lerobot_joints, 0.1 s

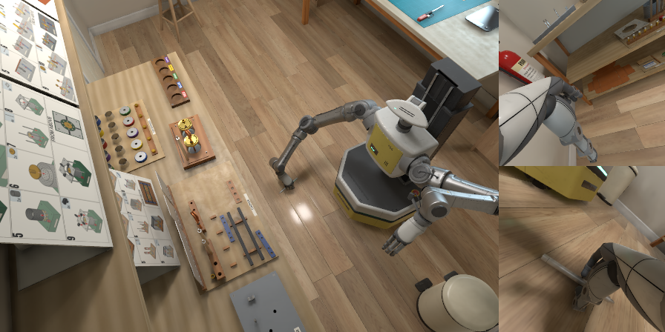R joints 33 41 -58 62 102 -62 -103, 510 -306 3, 0 0 -100, -29 96 0, 11, tips 16 31 122, 18 70 123, 7 47 80, -11 44 71. L joints 55 128 -26 135 105 -70 56, 424 440 735, 0 0 -100, -97 -26 0, 104, tips 9 10 133, 25 -112 135, 6 -113 136, -11 -113 131. Torso joints 176. Base. Camera 1047 618 2061, -15 -50 -85, -91 41 -8
{"right_j1.pos": 32.7, "right_j2.pos": 40.5, "right_j3.pos": -58.1, "right_j4.pos": 61.9, "right_j5.pos": 102.1, "right_j6.pos": -61.8, "right_j7.pos": -102.6, "right_grip.pos": 11, "right_thumb_x.pos": 16.5, "right_thumb_y.pos": 30.8, "right_thumb_z.pos": 121.8, "right_index_x.pos": 18.0, "right_index_y.pos": 69.8, "right_index_z.pos": 122.5, "right_middle_x.pos": 6.8, "right_middle_y.pos": 47.0, "right_middle_z.pos": 79.8, "right_ring_x.pos": -10.7, "right_ring_y.pos": 43.7, "right_ring_z.pos": 71.1, "left_j1.pos": 55.1, "left_j2.pos": 128.2, "left_j3.pos": -25.8, "left_j4.pos": 134.6, "left_j5.pos": 105.3, "left_j6.pos": -69.9, "left_j7.pos": 55.6, "left_grip.pos": 100, "left_thumb_x.pos": 8.7, "left_thumb_y.pos": 10.3, "left_thumb_z.pos": 133.0, "left_index_x.pos": 25.4, "left_index_y.pos": -112.0, "left_index_z.pos": 135.0, "left_middle_x.pos": 6.3, "left_middle_y.pos": -113.1, "left_middle_z.pos": 135.5, "left_ring_x.pos": -11.4, "left_ring_y.pos": -113.1, "left_ring_z.pos": 131.2, "t1.pos": 176.2, "forward.pos": 0.0, "left.pos": 0.0, "turn_left.pos": 0.0}

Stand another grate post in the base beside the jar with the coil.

{"right_j1.pos": 32.7, "right_j2.pos": 40.3, "right_j3.pos": -58.2, "right_j4.pos": 61.5, "right_j5.pos": 101.9, "right_j6.pos": -61.7, "right_j7.pos": -102.8, "right_grip.pos": 5, "right_thumb_x.pos": 16.5, "right_thumb_y.pos": 35.8, "right_thumb_z.pos": 120.8, "right_index_x.pos": 18.0, "right_index_y.pos": 65.8, "right_index_z.pos": 121.6, "right_middle_x.pos": 6.8, "right_middle_y.pos": 47.0, "right_middle_z.pos": 76.8, "right_ring_x.pos": -10.7, "right_ring_y.pos": 43.7, "right_ring_z.pos": 68.6, "left_j1.pos": 55.1, "left_j2.pos": 128.2, "left_j3.pos": -25.6, "left_j4.pos": 134.5, "left_j5.pos": 105.4, "left_j6.pos": -70.0, "left_j7.pos": 55.6, "left_grip.pos": 100, "left_thumb_x.pos": 9.2, "left_thumb_y.pos": 9.6, "left_thumb_z.pos": 133.8, "left_index_x.pos": 25.3, "left_index_y.pos": -111.7, "left_index_z.pos": 134.8, "left_middle_x.pos": 6.9, "left_middle_y.pos": -112.4, "left_middle_z.pos": 134.7, "left_ring_x.pos": -11.4, "left_ring_y.pos": -113.3, "left_ring_z.pos": 131.1, "t1.pos": 175.9, "forward.pos": -0.1, "left.pos": -0.1, "turn_left.pos": 0.0}
